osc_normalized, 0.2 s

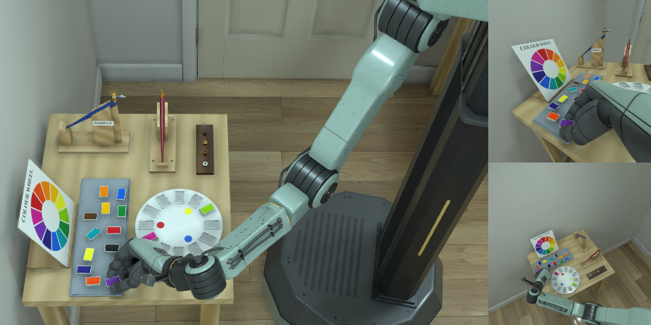R 602 488 22, 60 31 -74, 45 -89 0, 6, tips 21 37 150, 21 72 152, 8 52 90, -13 48 79. Camera 279 1141 1460, 6 -58 -81, -98 -18 6

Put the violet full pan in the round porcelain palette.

[0.000, 0.000, 0.000, 0.000, 0.000, 0.000, 1.00, 0.000, -0.001, -0.010, 0.003, 0.005, -0.008, 0.000, 0.000, -0.015, 0.000, 0.001, -0.008]
